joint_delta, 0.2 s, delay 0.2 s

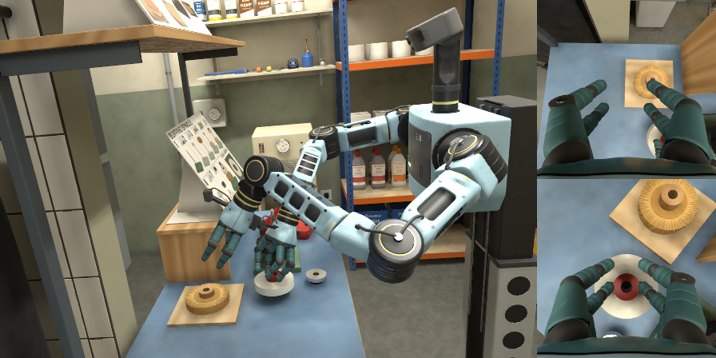R joints 84 4 -99 80 -118 56 -43, 528 130 76, 41 33 -85, 63 -78 0, 30, tips 19 -23 131, 19 23 131, -19 24 131, -19 -25 132. L joints 57 39 -41 95 -137 88 -55, 631 237 194, 57 0 -82, 0 -100 0, 51, tips 19 34 131, 19 -34 131, -19 -34 131, -19 34 131. Torso joints 728. Base. Camera 426 1066 611, 8 -95 -29, -99 -6 -9

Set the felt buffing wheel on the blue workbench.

R477497484488478479507499t500500499i500501500m500482494r500518494 L500500500500500500500501t500500499i500500500m500500500r500500500
